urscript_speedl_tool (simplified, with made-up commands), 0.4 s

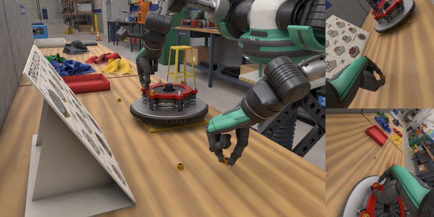R -61 224 903, 2 100 -1, -37 1 93, 12, tips 15 27 124, 15 66 126, 6 44 74, -10 40 66, -22 39 60. L 136 304 545, 0 100 1, 80 1 -60, 1, tips 16 -35 124, 17 -58 125, 7 -45 63, -10 -43 56, -22 -42 51. Base. Camera 342, 0 32 95, 100 1 0

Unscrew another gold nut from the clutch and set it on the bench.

right: speedl(in_tool([0.000, 0.000, 0.000, 0.00, 0.00, 0.00]), a=5)
right: rq_move(221)
right: set_thumb([0.000, 0.000, 0.000])
right: set_index([0.000, 0.000, 0.000])
right: set_middle([0.000, 0.000, 0.000])
right: set_ring([0.000, 0.000, 0.000])
right: set_little([0.000, 0.000, 0.000])
left: speedl(in_tool([-0.002, 0.000, 0.022, 0.00, 0.00, 0.00]), a=5)
left: rq_move(255)
left: set_thumb([0.000, 0.000, 0.000])
left: set_index([0.000, 0.000, 0.000])
left: set_middle([0.000, 0.000, 0.000])
left: set_ring([0.000, 0.000, 0.000])
left: set_little([0.000, 0.000, 0.000])
set_base([0.000, 0.000, 0.000])
